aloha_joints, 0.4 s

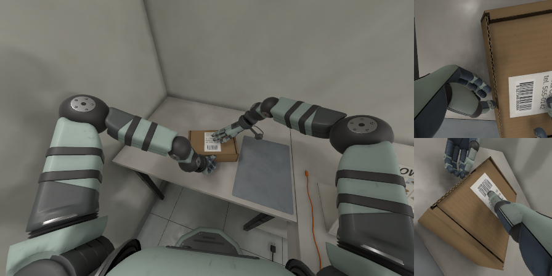R joints 108 20 55 73 33 -40 -111, 555 -70 813, 3 -8 -100, -3 100 -8, 26, tips 47 87 62, 22 121 81, -8 130 83, -17 122 82. L joints 111 22 58 126 43 24 145, 452 12 801, 71 -60 -37, 28 -24 93, 13, tips 10 -27 104, 17 -52 105, 3 -52 105, -11 -52 102. Torso joints 616. Base. Head 6 50. Camera 130 7 1344, 63 6 -77, 10 -100 0
[1.936, 0.390, 1.018, 2.194, 0.749, 0.416, 2.526, 0.16, 0.010, -0.027, 0.104, 0.017, -0.052, 0.105, 0.003, -0.052, 0.105, -0.011, -0.052, 0.102, 1.885, 0.356, 0.953, 1.278, 0.568, -0.695, -1.933, 0.32, 0.047, 0.087, 0.062, 0.022, 0.121, 0.081, -0.008, 0.130, 0.083, -0.017, 0.122, 0.082, 0.616, 0.000, 0.000, 0.000, 0.098, 0.880]

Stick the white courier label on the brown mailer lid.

[1.937, 0.392, 1.019, 2.189, 0.749, 0.409, 2.522, 0.16, 0.015, -0.027, 0.104, 0.017, -0.053, 0.106, 0.003, -0.053, 0.105, -0.011, -0.052, 0.102, 1.932, 0.427, 0.950, 1.499, 0.592, -0.582, -1.888, 0.14, 0.048, 0.087, 0.063, 0.023, 0.122, 0.080, 0.005, 0.119, 0.095, -0.015, 0.121, 0.082, 0.615, 0.000, 0.000, 0.000, 0.096, 0.880]
